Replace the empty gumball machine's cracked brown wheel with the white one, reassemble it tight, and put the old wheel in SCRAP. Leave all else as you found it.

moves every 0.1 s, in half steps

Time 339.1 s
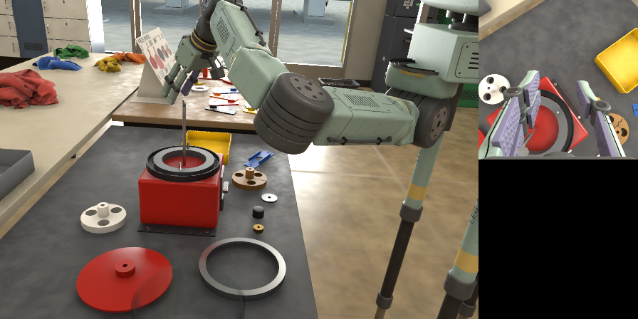C525 R465567490458584535564499577045e524546390

R442532405499524502500e530556456
R442546407500526500500e527558463
R445556410500526500500
R448566413499524502500
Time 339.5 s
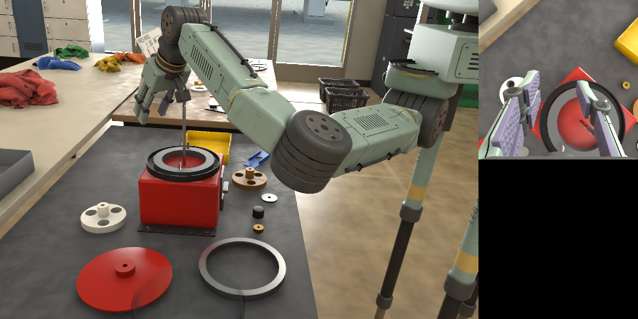C525 R454574473465584542575499566045e530558382

R449574416499524502500
R450576423497522501500e511550494
R450582423497520501500e507544498
R452584430499516502500e503542503
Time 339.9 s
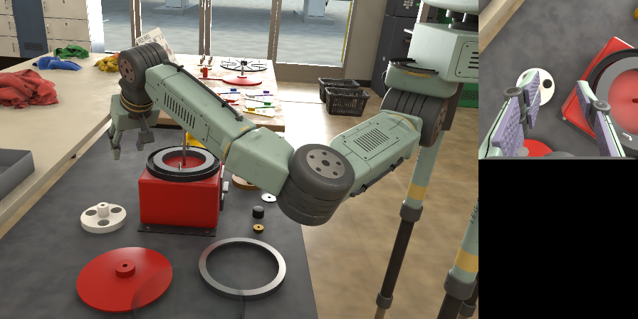C525 R444589455472584547585500552045e532570380

R452590436500512500500e496538509
R456588457498508499500
R462580477497504501500
R475560497
